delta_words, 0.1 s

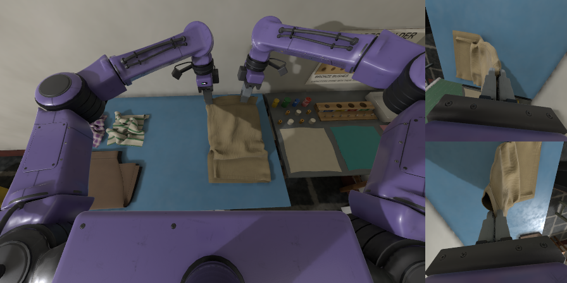R 119 444 427, -13 98 -13, 3 -13 -99, 7. L -15 451 423, 11 99 -10, -3 11 99, 9. Base. Head 0 62. Camera 1533, 0 88 47, 100 0 0

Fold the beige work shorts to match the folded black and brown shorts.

R up 1 near 1 tipaway 0 close 3 L up 1 close 3 B500500500
